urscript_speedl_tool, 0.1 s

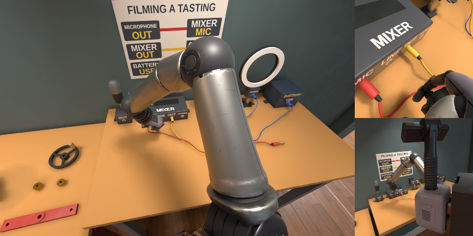R -114 498 425, -34 93 17, 93 29 24, 16, tips 15 19 90, 14 59 91, 5 37 59, -9 34 52. Base. Head -40 46. Camera 551, 0 72 70, 100 0 0

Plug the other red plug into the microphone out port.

speedl(in_tool([-0.032, -0.010, -0.027, 0.11, 0.10, -0.01]), a=5)
rq_move(207)
set_thumb([0.000, 0.000, 0.000])
set_index([0.000, 0.000, 0.000])
set_middle([0.000, -0.008, 0.013])
set_ring([0.000, 0.000, 0.000])
set_base([0.000, 0.000, 0.00])
set_head([0.00, 0.00])
